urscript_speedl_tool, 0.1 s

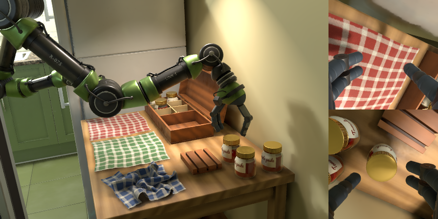R 185 413 964, -1 100 0, -79 0 62, 65, tips 0 -42 146, 12 41 146, -12 40 147. L -270 456 1414, 34 91 23, 75 -41 52, 59, tips 0 39 145, 12 -37 147, -12 -37 147. Base. Camera 522, -2 33 94, 100 7 0

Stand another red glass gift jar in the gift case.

speedl(in_tool([0.006, -0.001, 0.055, 0.00, 0.00, 0.00]), a=5) # right
rq_move(122) # right
set_thumb([0.000, 0.000, 0.000]) # right
set_index([0.000, 0.000, 0.000]) # right
set_middle([0.000, 0.000, 0.000]) # right
speedl(in_tool([0.000, 0.000, 0.000, 0.00, 0.00, 0.00]), a=5) # left
rq_move(135) # left
set_thumb([0.000, 0.000, 0.000]) # left
set_index([0.000, 0.000, 0.000]) # left
set_middle([0.000, 0.000, 0.000]) # left
set_base([0.000, 0.000, 0.00])
